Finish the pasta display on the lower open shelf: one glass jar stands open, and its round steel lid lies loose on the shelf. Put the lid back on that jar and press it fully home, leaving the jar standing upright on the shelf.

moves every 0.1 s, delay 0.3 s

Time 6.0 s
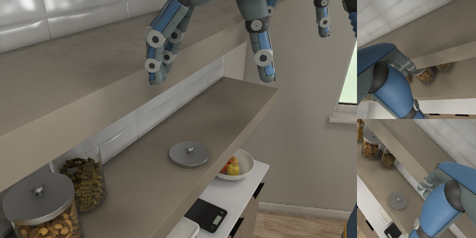C530 R583552470500600500402500518144t526483696i534666698m507638696r478647695e671542538 L515546377500600500598500482153t526517696i537333698m507332700r478331694e607538301

Rm501498493r501500486
Rr500501493
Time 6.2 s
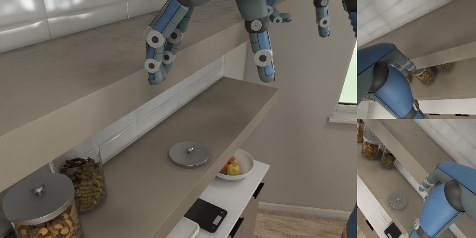C530 R583552470500600500402500518114t526482696i528667698m509578646r480571648e671542538 L515547377500600500598500482153t526517696i537333698m507332700r478331694e607538301

hold
R501500499t500503501i499489502
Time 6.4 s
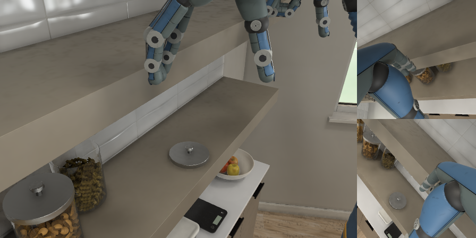C530 R583552470500600500402500518110t526482696i527667697m510570622r481564614e671542538 L515547377500600500598500482153t526517696i537333698m507332700r478331694e607538301

R498509498502499501500t500511502i499481502
R494520496504498502500t500511502i500483502
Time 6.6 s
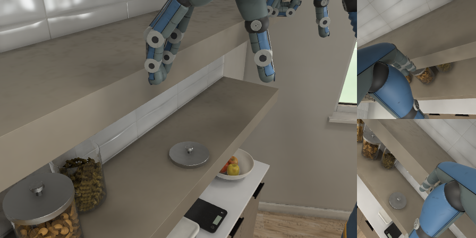C530 R583552470500600500402500518110t526482696i527667697m511570621r482564608e671542538 L515547377500600500598500482153t526517696i537333698m507332700r478331694e607538301

R490535494508496503500t500511500i500488500
R487545493510494504500t500510500i500488500
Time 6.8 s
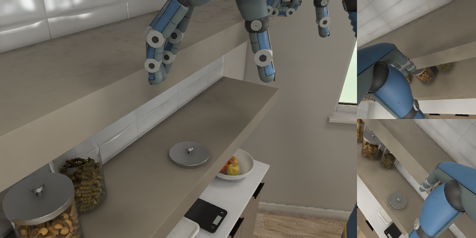C530 R583552470500600500402500518108t527483696i527664698m511570620r481565607e671542538 L515547377500600500598500482153t526517696i537333698m507332700r478331694e607538301

R484553492513492505500t500510500i500489500
R483556491515490506500t500512500i500488500
